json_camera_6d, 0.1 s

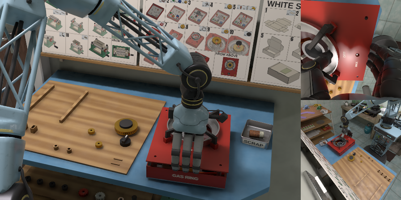R 116 158 1163, 0 84 54, -20 53 -83, 105, tips 0 -65 176, 30 63 178, 0 63 178, -30 63 178. Camera 857, 0 -84 -55
{"arm": {"position": [0.116, 0.158, 1.163], "rotation": [0.980, 0.106, -0.171, -0.201, 0.525, -0.827], "gripper": 0.105, "thumb": [0.000, -0.065, 0.176], "index": [0.030, 0.063, 0.178], "middle": [0.000, 0.063, 0.178], "ring": [-0.030, 0.063, 0.178]}}

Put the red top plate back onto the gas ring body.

{"arm": {"position": [0.116, 0.161, 1.165], "rotation": [0.980, 0.107, -0.170, -0.201, 0.540, -0.817], "gripper": 0.090, "thumb": [0.000, -0.014, 0.167], "index": [0.030, 0.034, 0.176], "middle": [0.000, 0.035, 0.176], "ring": [-0.030, 0.035, 0.176]}}
